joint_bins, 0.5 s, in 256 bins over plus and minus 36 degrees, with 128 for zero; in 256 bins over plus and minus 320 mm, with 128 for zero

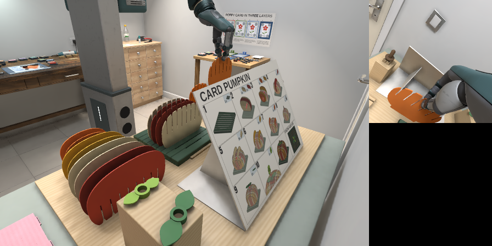R joints 102 51 100 -12 0, -53 -611 1120, -1 -7 -100, -21 -98 8, 0, tips 15 42 125, 16 55 125, 7 44 67. Torso joints 941. Base. Camera -675 -925 1246, 71 52 -47, 60 -80 1

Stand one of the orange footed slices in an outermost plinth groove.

127 128 129 128 128 0 128 128 128 128 128 128 128 128 128 128 79 128 130
